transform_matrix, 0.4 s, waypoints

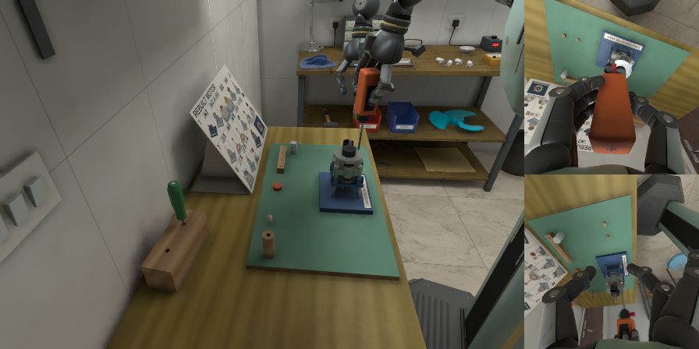R 462 -138 1078, -5 30 -95, -99 -17 0, 45, tips 0 -33 145, 23 102 129, 0 30 147, -23 102 129. L 399 54 1145, 19 9 -98, -50 87 -1, 36, tips 0 29 144, 23 -18 146, 0 -24 146, -23 -23 146. Base. Camera 310 859 1459, 36 -73 -58, -91 -41 -4
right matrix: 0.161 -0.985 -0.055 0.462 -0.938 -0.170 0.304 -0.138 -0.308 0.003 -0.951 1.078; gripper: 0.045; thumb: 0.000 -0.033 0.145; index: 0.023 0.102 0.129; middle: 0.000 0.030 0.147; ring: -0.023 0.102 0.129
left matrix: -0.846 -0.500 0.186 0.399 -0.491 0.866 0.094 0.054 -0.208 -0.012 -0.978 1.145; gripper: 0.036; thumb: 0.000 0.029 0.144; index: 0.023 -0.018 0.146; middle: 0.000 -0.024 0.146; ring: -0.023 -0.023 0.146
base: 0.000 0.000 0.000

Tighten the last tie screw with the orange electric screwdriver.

right matrix: 0.146 -0.988 -0.053 0.462 -0.941 -0.155 0.301 -0.138 -0.306 0.006 -0.952 1.078; thumb: 0.000 -0.032 0.145; index: 0.023 0.101 0.130; ring: -0.023 0.101 0.130
left matrix: -0.844 -0.501 0.191 0.398 -0.491 0.866 0.099 0.052 -0.215 -0.010 -0.977 1.141; gripper: 0.022; thumb: 0.000 0.001 0.134; index: 0.023 -0.005 0.142; middle: 0.000 -0.004 0.139; ring: -0.023 -0.007 0.140
